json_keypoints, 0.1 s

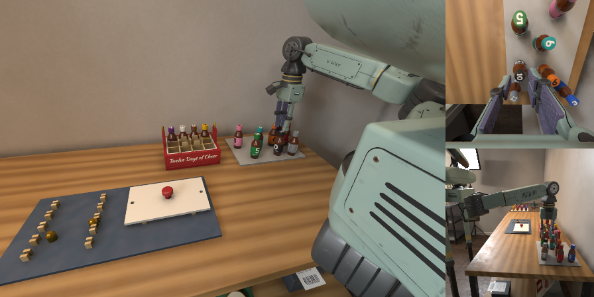R 735 -176 134, 0 0 -100, 100 2 0, 31. Base. Camera 131 222 418, 83 -24 -50, -26 -97 3
{"arm": {"points": [734.9, -176.4, 254.3, 709.5, -176.5, 134.4, 760.2, -175.7, 134.3]}, "base": [0.0, 0.0, 0.000]}

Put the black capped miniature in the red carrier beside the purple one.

{"arm": {"points": [734.7, -176.3, 240.3, 709.5, -176.5, 120.3, 760.2, -175.6, 120.4]}, "base": [-0.2, 0.0, 0.000]}
